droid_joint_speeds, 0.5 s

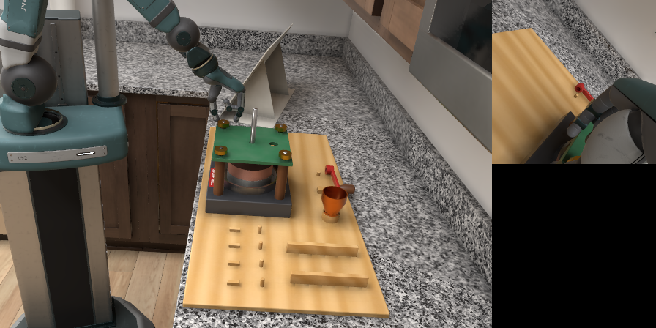R joints -82 4 131 8 0, 111 452 1087, 0 0 -100, 14 99 0, 21, tips 16 22 124, 15 71 126, 6 43 74. Torso joints 700. Base. Camera 1143 134 1556, -82 30 -49, 31 95 8

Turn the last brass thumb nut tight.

[0.22, -0.08, 0.09, 0.00, 0.01, 0.80, -0.001, -0.001, 0.000, 0.000, 0.000, 0.000, 0.000, 0.000, 0.000, 0.000, 0.000, 0.000, 0.002]
